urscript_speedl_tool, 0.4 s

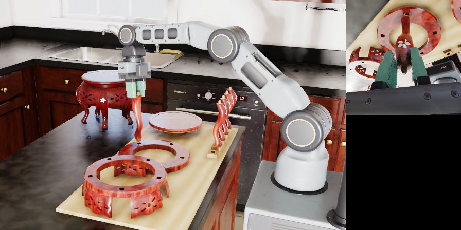R -112 404 1344, 7 98 -20, 76 8 65, 25. Base. Camera 1519, 1 33 94, 100 -2 0

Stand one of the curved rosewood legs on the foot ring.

speedl(in_tool([-0.005, 0.000, 0.012, -0.01, 0.00, 0.04]), a=5)
rq_move(254)
set_base([0.000, 0.000, 0.000])
